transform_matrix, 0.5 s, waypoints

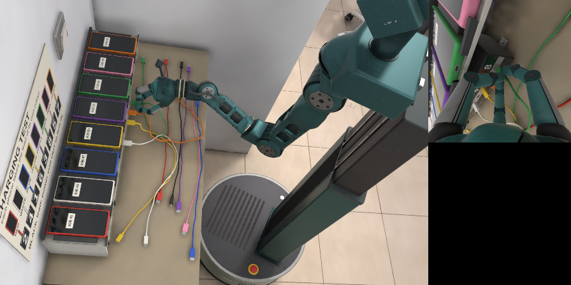R 583 65 67, 68 30 -67, -63 -25 -74, 5, tips 0 2 143, 13 8 152, -13 8 151. Base. Camera 205 733 1228, 7 -49 -87, -89 -41 17
matrix: 0.388 -0.626 0.677 0.583 -0.922 -0.249 0.297 0.065 -0.018 -0.739 -0.674 0.067; gripper: 0.005; thumb: 0.000 0.002 0.143; index: 0.013 0.008 0.152; middle: -0.013 0.008 0.151
base: 0.000 0.000 0.000

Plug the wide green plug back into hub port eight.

matrix: 0.388 -0.625 0.678 0.590 -0.922 -0.249 0.298 0.068 -0.017 -0.740 -0.672 0.067; gripper: 0.003; thumb: 0.000 0.003 0.143; index: -0.013 -0.007 0.134; middle: 0.012 -0.006 0.135
